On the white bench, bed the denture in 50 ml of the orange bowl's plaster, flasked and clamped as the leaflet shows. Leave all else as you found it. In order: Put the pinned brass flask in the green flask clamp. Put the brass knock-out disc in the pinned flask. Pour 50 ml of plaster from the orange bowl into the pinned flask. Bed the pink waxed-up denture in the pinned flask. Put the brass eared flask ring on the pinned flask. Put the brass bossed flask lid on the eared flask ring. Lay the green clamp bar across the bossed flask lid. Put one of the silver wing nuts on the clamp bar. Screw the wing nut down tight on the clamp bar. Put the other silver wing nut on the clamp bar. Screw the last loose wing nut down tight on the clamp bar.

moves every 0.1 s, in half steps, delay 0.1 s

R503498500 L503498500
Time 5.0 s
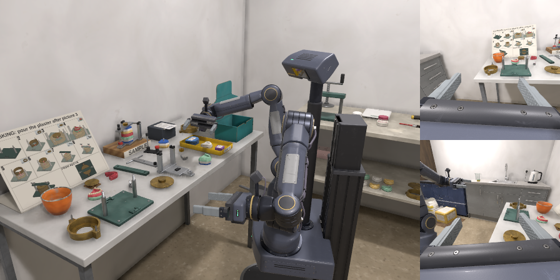C521 R485618602476507403403489523110e572590645 L493622459405507531532521592110e568583508

R504498504501506499500 L487502505500500497500
R508498512504514498500 L466510510500502494500
R509498522508524497500 L441516517499504489500
R511498529510530495500 L422522521501504484500
R514496532510534492500 L410524524499504483500
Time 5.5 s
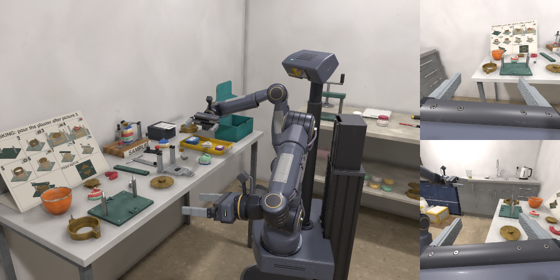C521 R486618606462512408408490537110e582588642 L481625462407514534536518592110e569583505

R514496535510536492500 L406524525499504483500
R516498536510536492500 L406522523499504483500
R516498536510536492500 L408524524498504482500
R516496536508536491500 L405524524498504482500
R516496533508534491500 L406524525498504482500
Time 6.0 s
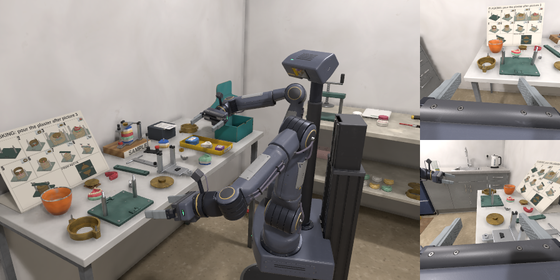C521 R490617616435523427424492565110e601588636 L456632468412530538543513590110e564585492

R517498535507534490500 L408524524498504482500
R517498537507536490500 L406524525498504482500
R517496537507536490500 L405526524498502482500
R519496536505536488500 L408526524498502482500
R520496537504536487500 L406528525498504482500
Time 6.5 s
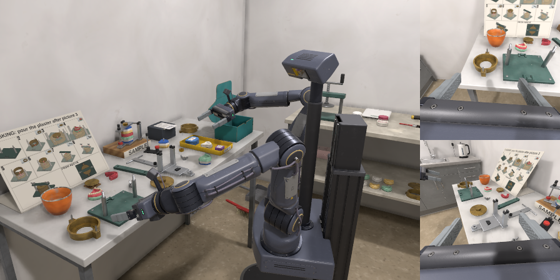C521 R494617625418533453448494585110e616590627 L431639475420545540548507588110e549592477

R520498537504536487500 L406530525498504482500
R519498536504536487500 L409534525496504483500e408548473
R520498537502536489500 L412536525496504483500
R522498539501536487500 L427536523497502486500
R523498540501536487500 L446534521497502489500
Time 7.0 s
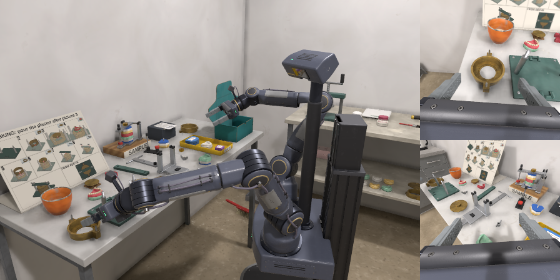C521 R499616635412544483479496598110e622591613 L408648482430557542552501585110e525604471

R524496539499534489500 L472522513498502493500
R526496537498534487500 L490510505
R526496537498536487500
R524498539498536487500
R526498537497536489500
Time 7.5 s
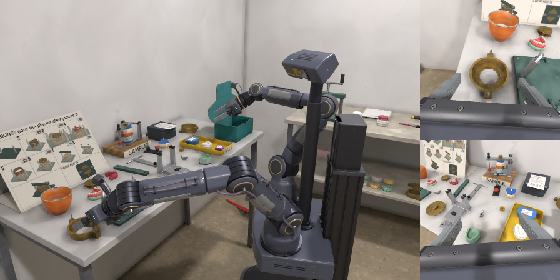C521 R505616645417554510511498599110e619591596 L404651483432560542553500585110e520607472

R526496537494536489500
R524496533495532490500
R521498527497526492500
R515498519497516494500
hold
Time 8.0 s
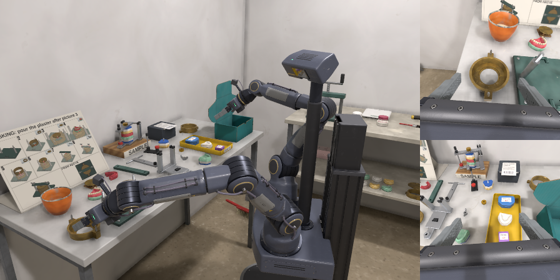C521 R510615652426561528536500593110e612591585 L404651483432560542553500585110e520607472

R503500503500502500500
hold
hold
hold
R503498503
R506498503 L503494503
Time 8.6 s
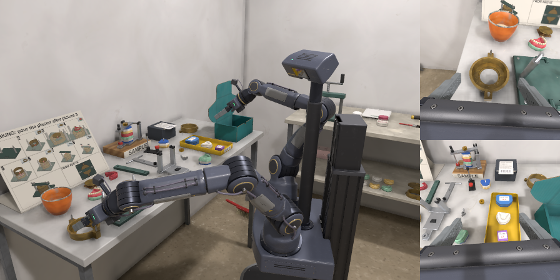C521 R510615653427562529537500593110e611591584 L404651483432560542553500585110e520607472

R506498503
hold
hold
L490518508
L479538514499498499500
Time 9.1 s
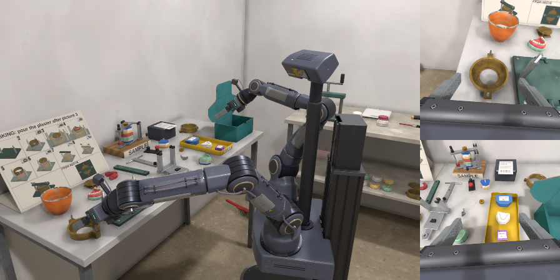C521 R511615653427562529537500593110e612591584 L403652484432560542553500585110e520608472

L471546520
L468538520
L467534521
L473526518
L485512513
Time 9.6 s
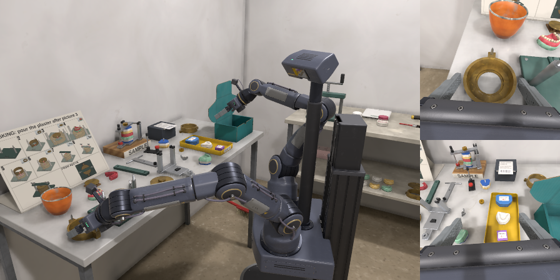C521 R511615653427562529537500593110e612591584 L394663489432561542552500585110e511614473

hold
hold
L503498500500500500478
hold
hold
hold
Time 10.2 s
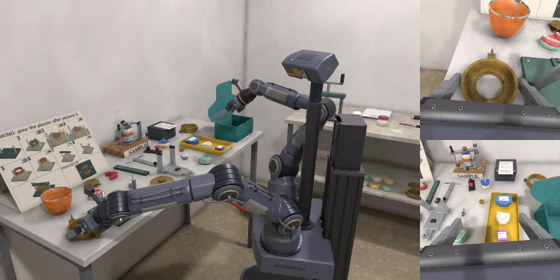C521 R511615653427562529537500593110e612592584 L394663489432561541552500585105e510614474

hold
hold
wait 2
L501470501
L501442501
L506406503500500503500
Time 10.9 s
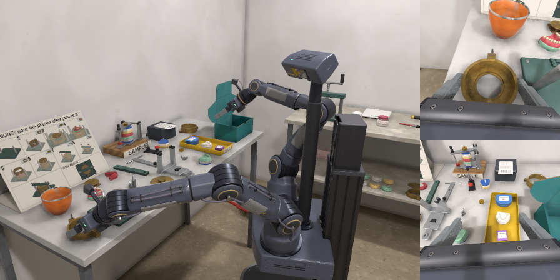C521 R511615653427562529537500593110e612592584 L394658489433561542552500585104e511613475

L513392501
L517382499
L521390500
L531392501
L544396502
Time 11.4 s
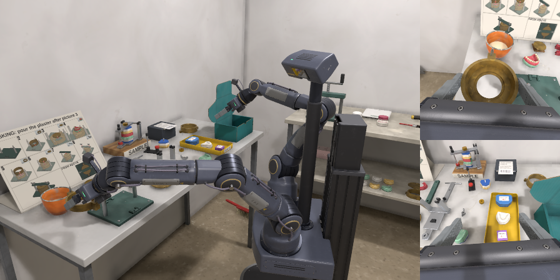C521 R511615653427562529537500593110e612592584 L398631489433561541552500585104e514607479

L561412504
L574432511
L586462524
L587496539
L573532550
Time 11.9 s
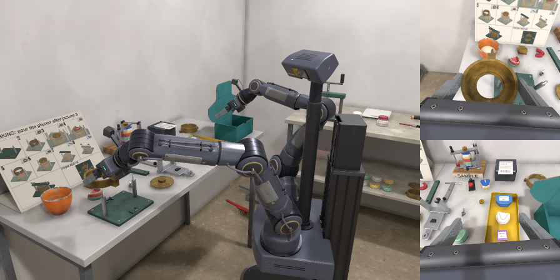C521 R511615653427562529537500593110e612592584 L417618494432560541552500585104e534594481

L555554558
L538566568
L527570571
L514574570
L506574565
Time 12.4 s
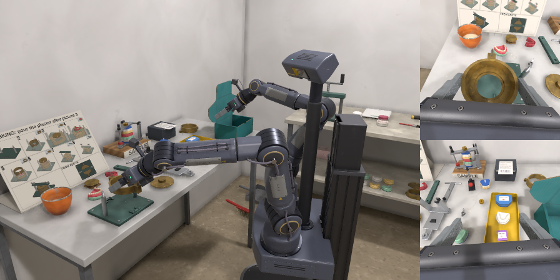C521 R511615653427562529537500593110e611591584 L426637511432561541552500585104e544590483

L497560551e477510495
L494542533
L495520514
L500502506
hold
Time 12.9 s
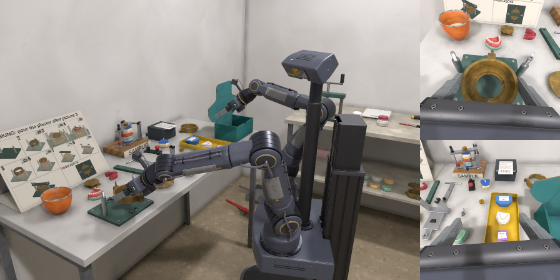C521 R511615653427562529537500593110e612592584 L425647519432561541552500585104e540592482

hold
L488504510
L470514521
L460524526501500501500
L464526521
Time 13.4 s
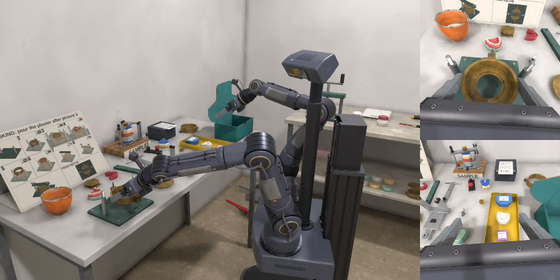C521 R511615653427562529537500593110e612592584 L419651522432561542552500585104e533594483

L477528514
L490528508
L500526503
L503524503
L503512500
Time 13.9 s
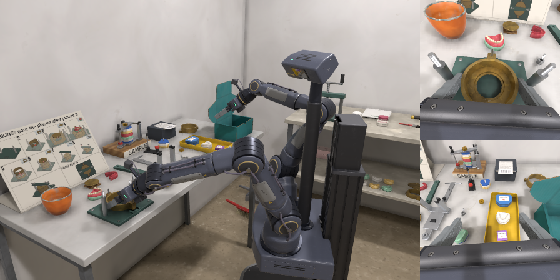C521 R511615653427562529537500593110e612592584 L416660524432560542552500585104e527597482

hold
L503496500
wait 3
L501498501500500500510
L501498501500500500504
hold
hold
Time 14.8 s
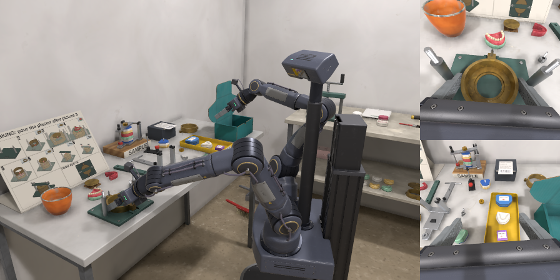C521 R511615653427562529537500593110e612592584 L416660524432560542552500585110e527597482

hold
hold
hold
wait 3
L503500500
hold
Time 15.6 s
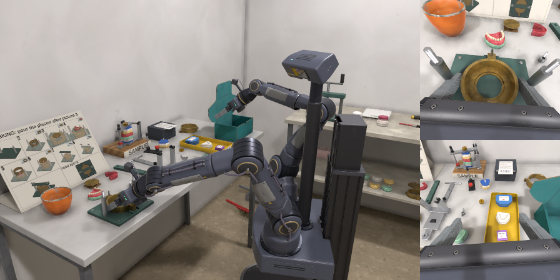C521 R511615653427562529537500593110e612592584 L416660524432560542552500585108e527597482

hold
hold
Re508498510
Re516498520
Re521500527
R511500497499498501500 L507494498
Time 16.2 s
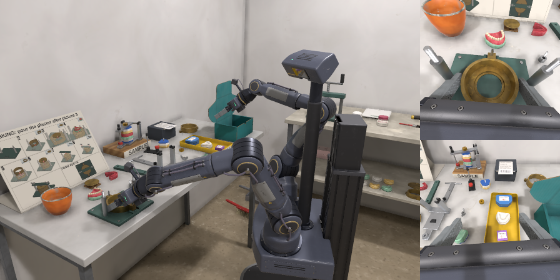C521 R511615653427561529537500593110e614592588 L416660524432560542552500585108e527597482

R533498487500492503500 L519482491
R560498473502488504500 L533468479
R582500464502482504500e580548486 L541458470500496500500
R587500461502480504500e585556491 L544454461499490499464
R578500465502482504500e570554491 L546452444498484496500
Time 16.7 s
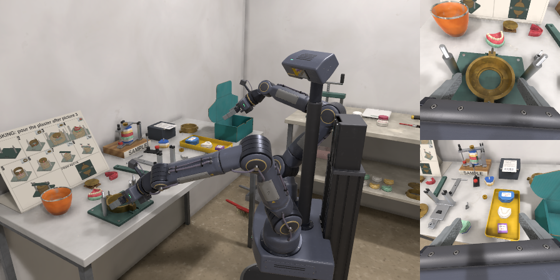C521 R524615647422559521527500596110e631601586 L422654519431560540550500586108e538593482

R554500476500488503500e546538491 L545452430498478496500
R528500487e522520496 L544456416498476496500
L543460412498476496500
R501500501 L539468413497476494500
L540466412497476494500
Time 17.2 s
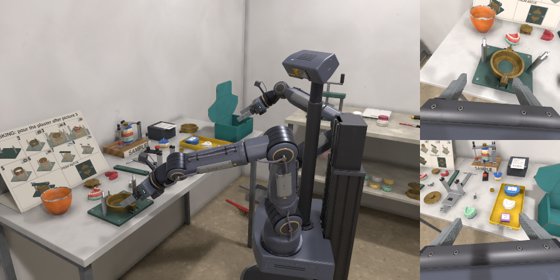C521 R534615642420557516520500598110e637607585 L434642499427563525532499595074e555588484

L540466412498476496500
L539468413498478496500
L532474432498482496500
L522482452500488497500
L510492480499494499500
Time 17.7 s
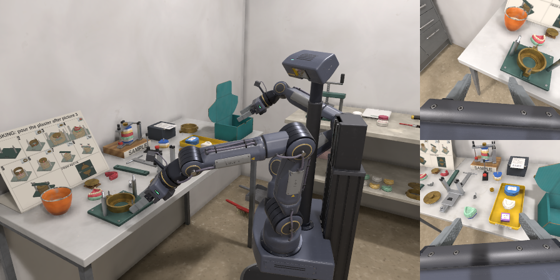C521 R534615642420557516520500598110e637607585 L444635478426567510513500599072e564587486

hold
hold
hold
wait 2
R499500501 L499500501
R497500500
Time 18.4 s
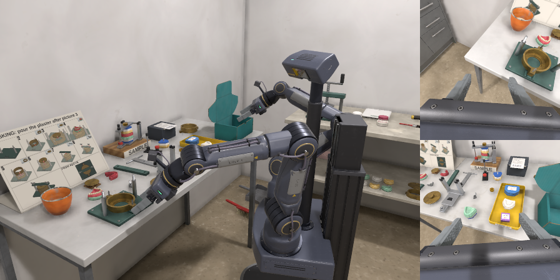C521 R534615642420557516520500598110e637606585 L444634476426567509512500599072e564587486

L499498501
hold
hold
hold
R501494501e501494499 L500494500e499492501
R501482501e501482499 L500482500e499480501
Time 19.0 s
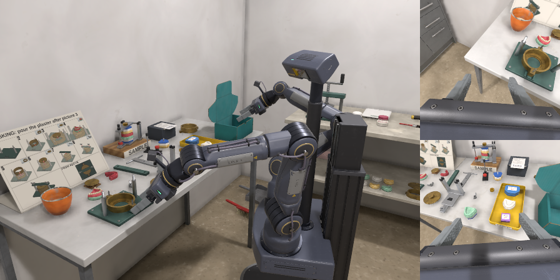C521 R533615642420557516520500598110e637606585 L444634476426567509512500599072e564586486

R501466501e501468499 L500466500e500466500
R501454501e500458500 L501454501e500460500
R501444501e497454500 L501442501e500456500
R500452500e497456500 L501450501e500458500
R500456500e500456500 L500454500e500458500
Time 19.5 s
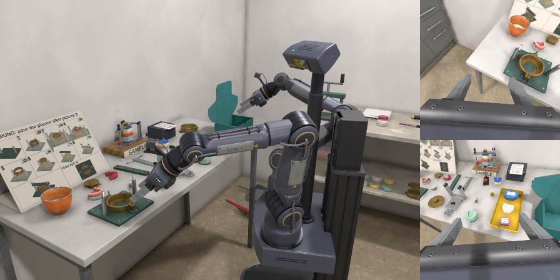C521 R533603642420557516520500598110e636595585 L444622476426567509512500599072e564576486

R501458501e500458500 L500458500e500458500
R501458501e500460500 L500458503e500458500
R500458503e500458500 L500458503e500458500
R499462501e500460500 L501462501e500460500
R500462500e500460500 L500460500e500460500
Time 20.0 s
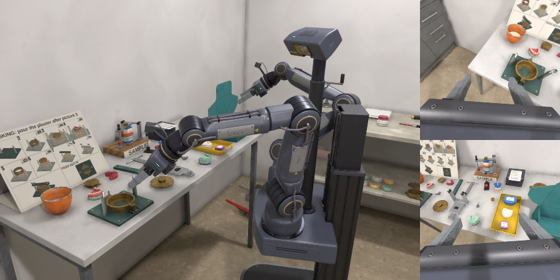C521 R533592642420557516520500598110e636584585 L444611476426567509512500599072e564565486

R501460501e501460499 L500458500e500458500
R501468501e503462500 L501466501e499460499
R501478501e504470498 L501480501e500468500
Re503486500
hold
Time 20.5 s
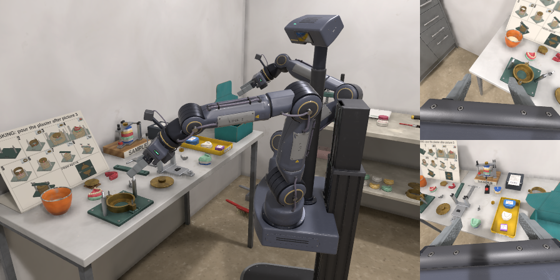C521 R534585642420557516520500598110e637576585 L444605476426567509512500599072e563556486

hold
hold
hold
B502498498
B507492491
B515482481
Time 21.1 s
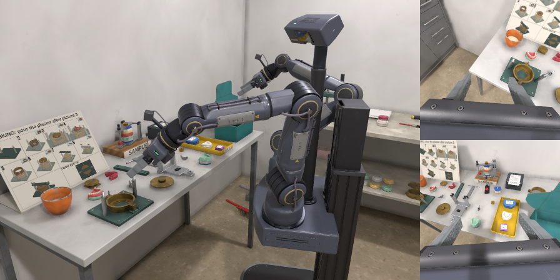C521 R534585643420557517520500598110e636576586 L443604477426567509512500599072e562557488

B524471470
B531462461
B535456455
B539451450
B540450448
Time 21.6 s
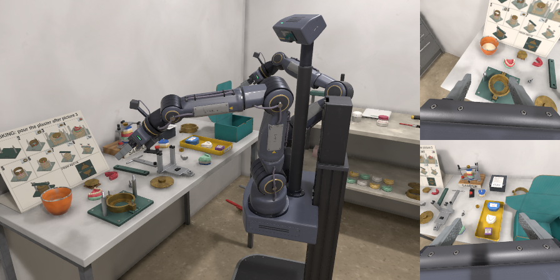C521 R535585671423557527533500594110e628576602 L423604519428567519525500597072e541557516

B539451449
R501500499 B536454452
B531461459
B526468466
B519478476
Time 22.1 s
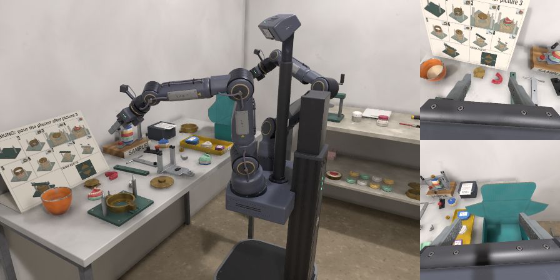C521 R542585707428558540549500587110e623576621 L406605576432567531542501591072e522557550

B511487486
hold
L503498494
hold
hold
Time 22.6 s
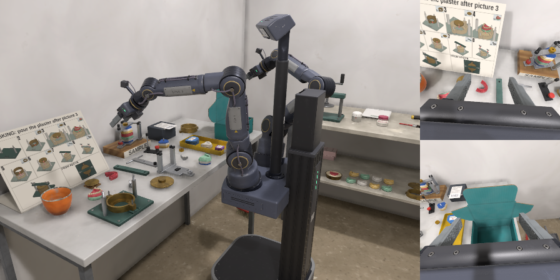C521 R544585713430557542552500586110e622576624 L404604587433567533545500589072e520557556

hold
hold
hold
L490518491498500496500
L478538480497500492500
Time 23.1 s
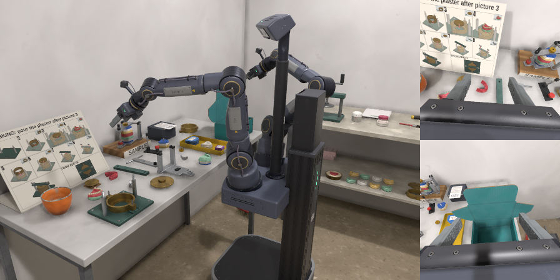C521 R544585713430557542552500586110e622576624 L403606586434568533545500589072e519557556

L463560466494500489500
L456570460492500485500
L451578455491500483500
L453576457492500485500
L454578455492498485500
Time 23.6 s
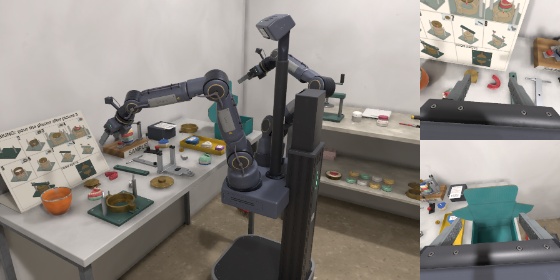C521 R544585713430557542552500586110e622576624 L392624576444578528545500589072e501561557

L454578458491498483500
L457578464491500483500
L459580471492500485500
L468572479492498488500
L478552491494498492500
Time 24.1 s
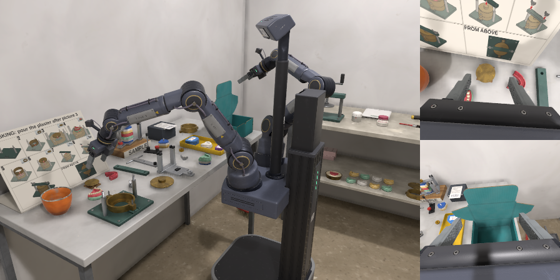C521 R544585713430557542552500586110e622576624 L380646567456587522544500590072e481571558

L490528499
L499508499499500499500
L503498500500500500500
hold
L501498501
L497514503
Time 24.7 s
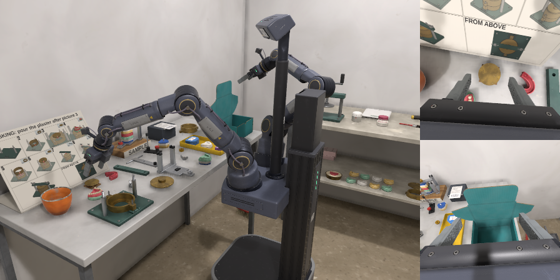C521 R544585713430557542552500586110e622576624 L379650566458588521544500590072e478574558

L492530506
L488544508
L485546508
L485540508
L486530509
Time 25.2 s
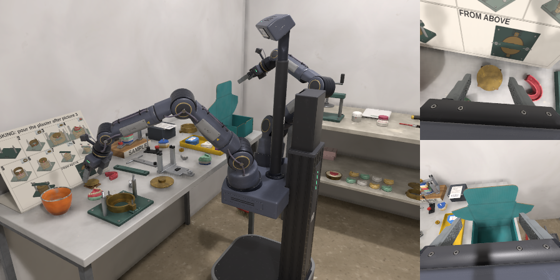C521 R544585713430557542552500586110e622576624 L375659568458588521544500590072e472579559

L493516507
hold
hold
L503496500500500500483
hold
hold
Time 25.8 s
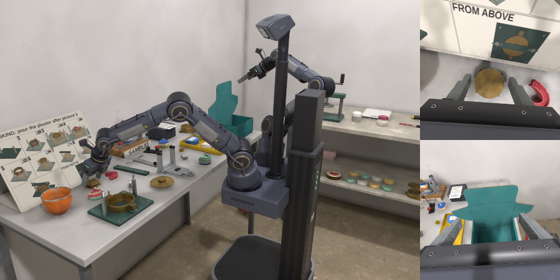C521 R544585713430557542552500586110e622576624 L374663569458588521544500590072e471580559

L501498501
hold
hold
hold
L501498501500500500496
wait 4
L503498500
hold
hold
hold
L506478497500498500500e510494492
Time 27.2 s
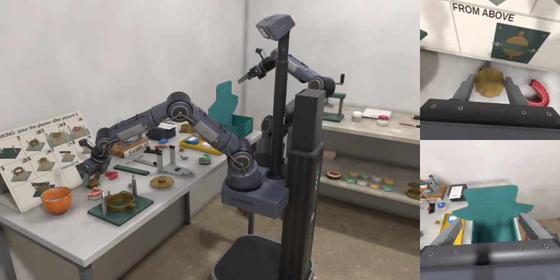C521 R544585713430557542552500586110e622576624 L374663569458588521544500590058e471580559

L511458491500496500500
L526446475501490501500
L543444456500486500500
L557450441500484500500
L564458433500484500500
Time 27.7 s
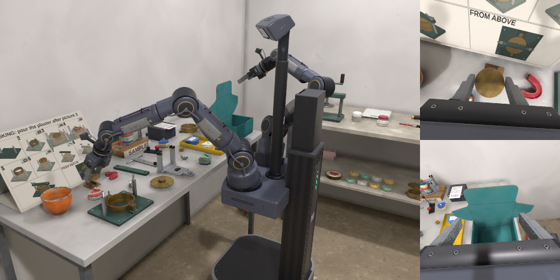C521 R544585713430557542552500586110e622576624 L380652562456588517537500593058e481572557

L566468430500482500500
L568474432500482500500
L568480432500482500500
L569484430499482499500
L569492428499482499500
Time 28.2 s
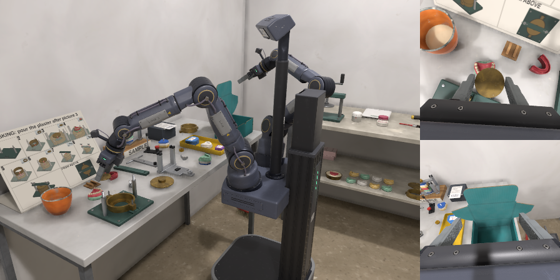C521 R544585713430557542552500586110e622576624 L398645543454588510521500598058e497563554

L568500429500484500500
L565516432500484500500
L558530439500484500500
L542542457499486499500
L523540478499490499500
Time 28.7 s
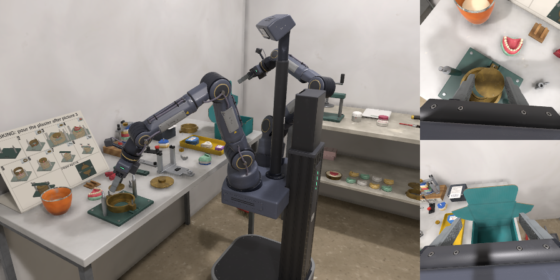C521 R544585713430557542552500586110e622576624 L415649525453588503506500600058e505561554

L510528492500494500500
hold
hold
hold
hold
hold
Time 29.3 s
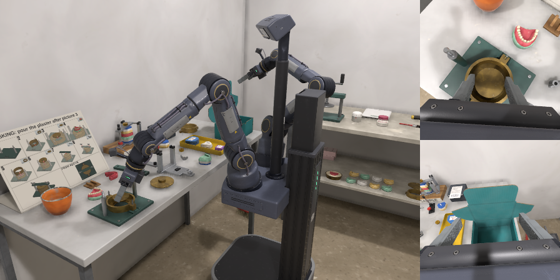C521 R544585713430557542552500586110e622576624 L416654524453588501502500600058e504561553

L499498501
hold
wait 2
L501512501
L499526501499500499500
L499534501
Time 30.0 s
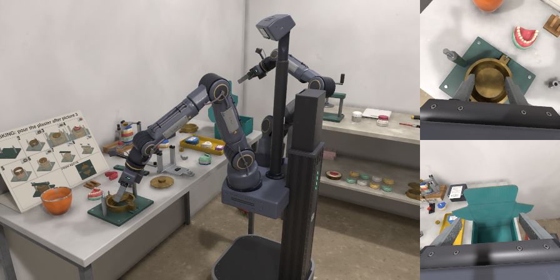C521 R544585713430557542552500586110e622576624 L416656524453588501502500600058e502562553

L500528500
L501518501
L501504501
hold
hold
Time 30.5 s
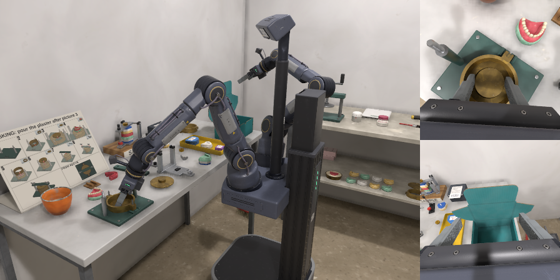C521 R544585713430557542552500586110e622576624 L416661524453588501502500600058e500563552

hold
L501498501500500500510
L501498501500500500505
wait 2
L501498501500500500497
hold
